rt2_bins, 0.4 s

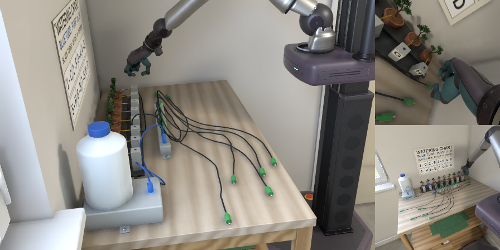R 712 -228 957, 0 -31 -95, 100 0 0, 11, tips 17 28 106, 18 65 108, 6 43 74, -10 40 66, -21 39 59. Base. Camera 682 1354 1493, -9 -89 -44, -99 13 -5

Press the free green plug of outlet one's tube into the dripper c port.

0 134 97 94 128 127 139 225 128 128 128 128 128 128 128 128 128 128 128 128 128 128 128 128 128 128
